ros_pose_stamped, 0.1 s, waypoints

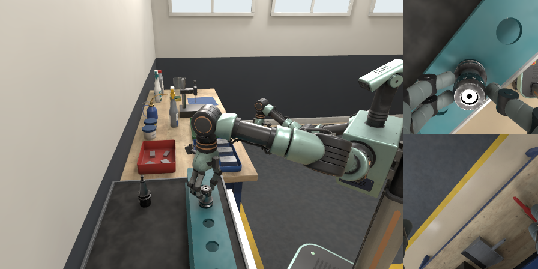R 656 -237 842, 0 0 -100, 0 100 0, 126, tips 0 -75 146, 12 74 147, -12 74 147. L 389 656 1104, 0 0 -100, -11 -99 0, 33, tips 0 25 145, 12 -25 146, -12 -25 146. Camera 14 1132 1594, 57 -69 -44, -77 -64 0
right_pose: {position: {x: 0.6563, y: -0.2371, z: 0.8424}, orientation: {x: 0.000, y: -1.000, z: 0.001, w: 0.001}}
right_gripper: {position: 0.1261}
right_thumb: {thumb_x: 0.0000, thumb_y: -0.0749, thumb_z: 0.1456}
right_index: {index_x: 0.0115, index_y: 0.0736, index_z: 0.1467}
right_middle: {middle_x: -0.0115, middle_y: 0.0736, middle_z: 0.1467}
left_pose: {position: {x: 0.3885, y: 0.6557, z: 1.1037}, orientation: {x: 0.998, y: -0.056, z: 0.000, w: 0.000}}
left_gripper: {position: 0.0332}
left_thumb: {thumb_x: 0.0000, thumb_y: 0.0252, thumb_z: 0.1448}
left_index: {index_x: 0.0115, index_y: -0.0252, index_z: 0.1462}
left_middle: {middle_x: -0.0115, middle_y: -0.0251, middle_z: 0.1461}

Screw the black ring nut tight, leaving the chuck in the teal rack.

right_pose: {position: {x: 0.6563, y: -0.2372, z: 0.8424}, orientation: {x: 0.000, y: -1.000, z: 0.000, w: 0.001}}
left_pose: {position: {x: 0.3898, y: 0.6571, z: 1.1036}, orientation: {x: 0.982, y: 0.187, z: -0.001, w: 0.000}}
left_thumb: {thumb_x: 0.0000, thumb_y: 0.0257, thumb_z: 0.1448}
left_index: {index_x: 0.0115, index_y: -0.0247, index_z: 0.1461}
left_middle: {middle_x: -0.0115, middle_y: -0.0246, middle_z: 0.1460}
